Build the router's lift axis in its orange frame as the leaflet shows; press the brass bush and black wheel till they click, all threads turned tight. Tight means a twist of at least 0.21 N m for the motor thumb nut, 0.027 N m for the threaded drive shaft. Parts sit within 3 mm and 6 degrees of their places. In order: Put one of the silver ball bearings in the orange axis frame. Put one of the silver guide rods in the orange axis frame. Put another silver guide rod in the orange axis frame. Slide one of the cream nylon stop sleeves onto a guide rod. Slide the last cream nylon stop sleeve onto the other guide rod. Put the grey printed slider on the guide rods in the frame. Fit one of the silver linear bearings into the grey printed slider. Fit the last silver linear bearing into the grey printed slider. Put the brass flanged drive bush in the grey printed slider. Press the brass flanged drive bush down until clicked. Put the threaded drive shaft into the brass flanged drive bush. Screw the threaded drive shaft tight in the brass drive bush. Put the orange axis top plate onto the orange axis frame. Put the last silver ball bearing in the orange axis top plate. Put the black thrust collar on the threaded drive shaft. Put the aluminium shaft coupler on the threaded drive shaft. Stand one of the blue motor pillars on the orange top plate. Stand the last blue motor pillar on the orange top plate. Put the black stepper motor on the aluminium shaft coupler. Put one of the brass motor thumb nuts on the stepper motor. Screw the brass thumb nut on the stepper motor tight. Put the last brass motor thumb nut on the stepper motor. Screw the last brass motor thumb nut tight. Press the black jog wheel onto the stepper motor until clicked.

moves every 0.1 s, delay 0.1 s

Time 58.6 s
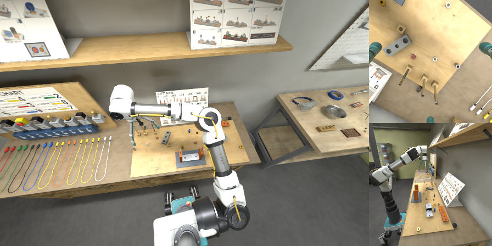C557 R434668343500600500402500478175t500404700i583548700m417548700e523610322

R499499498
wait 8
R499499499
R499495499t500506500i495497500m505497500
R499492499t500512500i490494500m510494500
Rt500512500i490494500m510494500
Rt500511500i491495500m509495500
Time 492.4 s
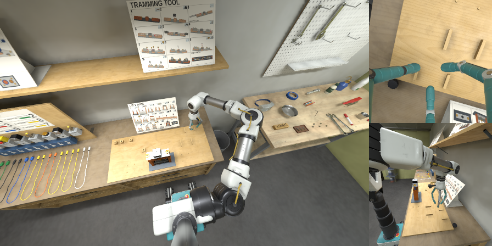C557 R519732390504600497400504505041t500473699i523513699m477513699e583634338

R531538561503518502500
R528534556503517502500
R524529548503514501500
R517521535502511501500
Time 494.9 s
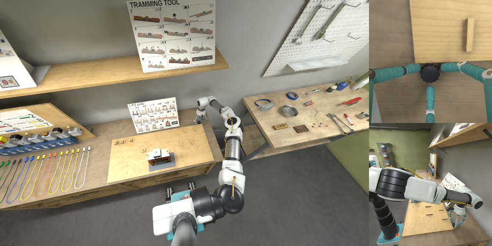C557 R534764421500600500406500535041t500473699i523513699m477513699e572660345

R500499498500501499500
hold
hold
hold
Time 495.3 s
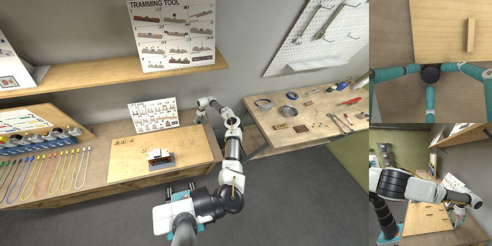C557 R535765421500600500407501536041t500473699i523513699m477513699e571661345

Rt500504500i496498500m504498500
Rm508496500
Rt500504500i496498500m503498500
Rt500504500i496498500m503498500
Rt500501500i499499500m501500500
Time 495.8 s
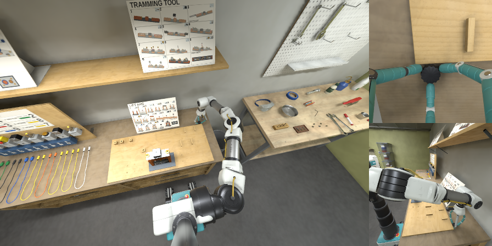C557 R535764421501600500407501536032t500477699i520512700m481511699e571660345

Rt500507498i491494497m511494497
Rt500514495i482489493m519489493
Rt500519493i475486490m524486490
R499492499t500518494
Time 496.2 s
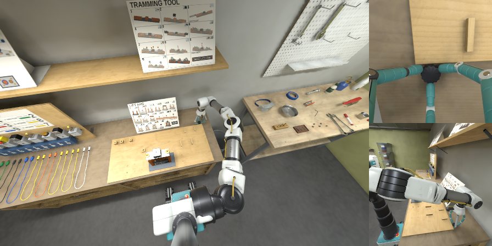C557 R535764421501600500407501536029t500479699i519511699m483510699e571660345

R499480499t500516495
R498463498t500510498i483489494m515491495e504479498
R497447496
R493437491t500510497
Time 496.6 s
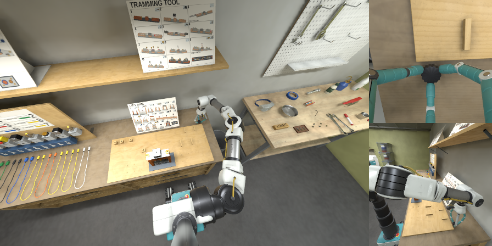C557 R535760421501600500407501536028t500480698i519512699m483510699e572657345

R488434484500499500500t500511497
R482438476500490500500
R477446470500475500500
R471455463499461500500
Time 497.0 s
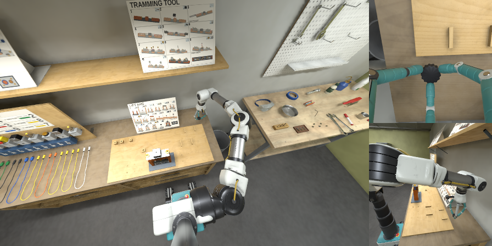C557 R531739417500600501406500533029t500479699i519511699m483509699e577644342

R465463456499453500500
R459469450499450500500
R456473445499449500500e503482494
R454475443499449500500e500482495
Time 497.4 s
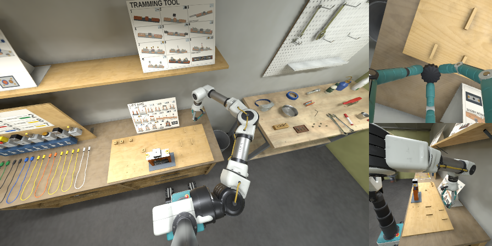C557 R521726404500600501401500485029t500479699i519511699m483509699e580636339

R453476441499450500500
R452476441499450500500
R452476441500450500500
R453477441500449500500m516493495
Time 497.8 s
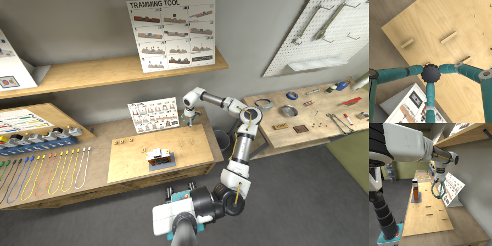C557 R505718385500600501427500432029t500479699i519511699m483509699e579629338

R454477441499449500500
R453477442499450500500
R453477442499450500500e475489504
R453477441499450500500e471488504
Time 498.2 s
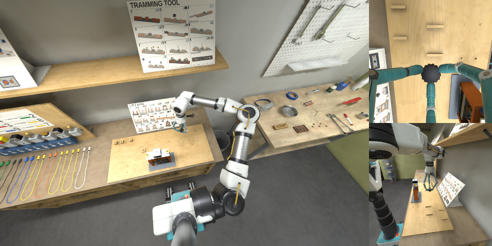C557 R490710366500600501477501403029t500479699i519511699m484510699e574626339

R453477441499449500500e468489504
R453477441499449500500e465491504
R453477442500450500500e462493504
R453477441499450500500m515491495e458493503
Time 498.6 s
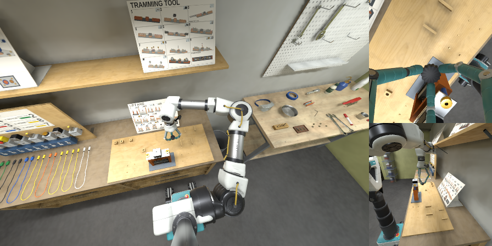C557 R474703347500600500536500407029t500479699i519511699m484510699e562621340

R453477441499450501500e456492501
R457480445499453500500
R462483452500457500500t500512496i481490493m516491494
R471491463500467500500
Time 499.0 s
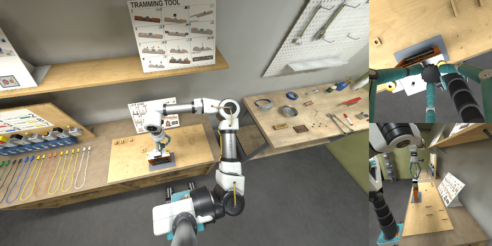C557 R460696327500600500581500441029t500479699i519511699m483510699e547618341

R481501476500480501500t500511497i482490494m515492495
R490507487499490501500
hold
hold
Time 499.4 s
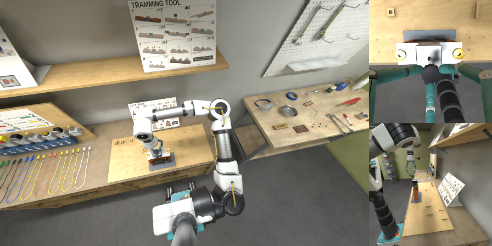C557 R452695318500600500595500468028t500479699i519511699m483510699e538618341

hold
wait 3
R499500499
R499501499
hold
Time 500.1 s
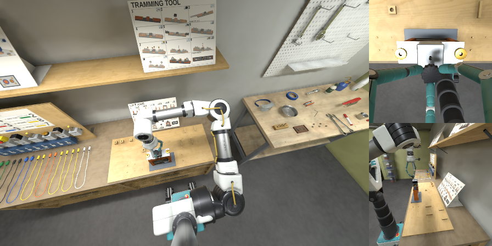C557 R452696318500600499595500469028t500479699i519511699m483510699e538619341

R499500499
hold
hold
R497500504
R496502510
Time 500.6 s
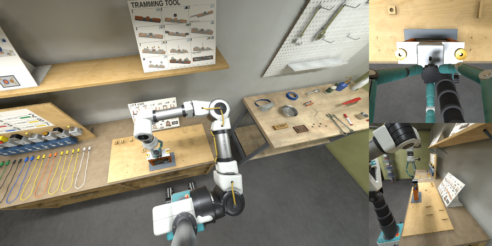C557 R452696318500600499595500469028t500479699i519511699m483510699e538619341

R496502512
R496502510
R497503505
R498505501
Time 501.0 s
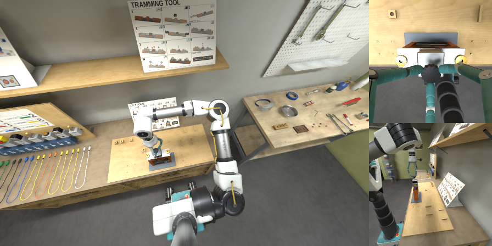C557 R451697322500600499595500469028t500479699i519511699m483510699e538620342

R499507499
R499507499i482489493m516493495
R499505499
hold
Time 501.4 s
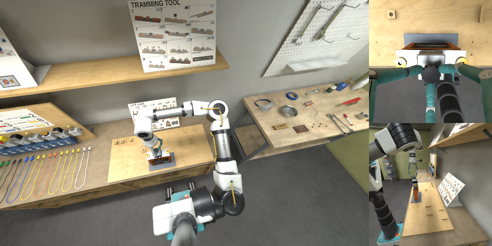C557 R451699322500600499595500469028t500479699i519511699m483510699e537621342

hold
hold
Rm516492494
hold
R499500499t500514496i477487491m520489492
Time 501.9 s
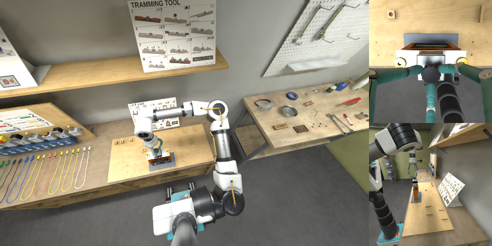C557 R451700322500600499595500469028t500479699i519511699m484510699e537622342

R499503499t500515496m521488492
R499505499t500515495i476486490
R499506499
R499506499
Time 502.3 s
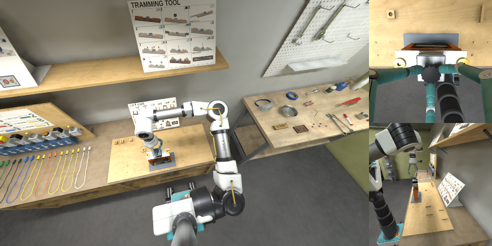C557 R451701322500600499595500469028t500480698i518511699m484510699e537622343

R499506499
R499506499t500517495i473484489m525487490
R499506499t500520494i470482487m528485489
R499503499t500522492i467480484m531484486
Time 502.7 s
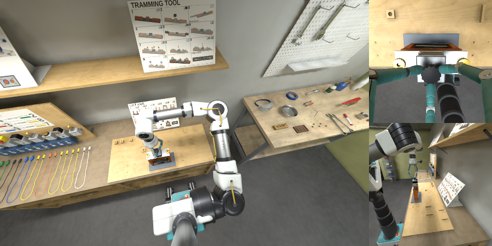C557 R450702322499600499595500469028t500480698i518511699m484510698e537623343

R499500499m530484487
R499497499i468481485
R499496499
R499495499
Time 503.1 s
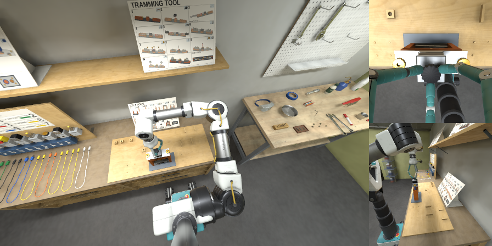C557 R451701322500600499595500469027t500480698i518511699m484509698e537623343

Rt500520493i470482486m527487489
Rt500523492i467480484m530485487
hold
hold
R499499498
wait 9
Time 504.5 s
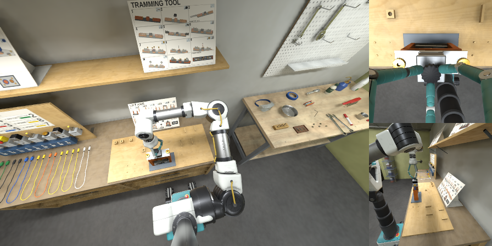C557 R451701322500600499595500469027t500480698i519511699m484509698e537623342

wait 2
Rt500518495i474484489m524488491
R499497499t500507498i490494497m510495497
R499495499t500499500i501500500m499500500
Ri501501500m499501500
Rt500499500i501501500m499501500
Rt500498500i501501500m499501500
Rt500495500i504502500m495503500
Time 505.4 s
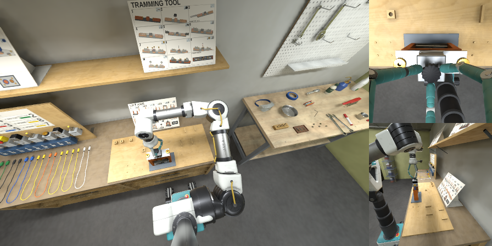C557 R451700322500600499595500469032t500478699i521513699m482511699e537622342

Rt500488501i509505500m489506501
Rt500484501i513507500m485508501
Rt500482501i515508500m484509501
Rt500483500i515508500m485509500
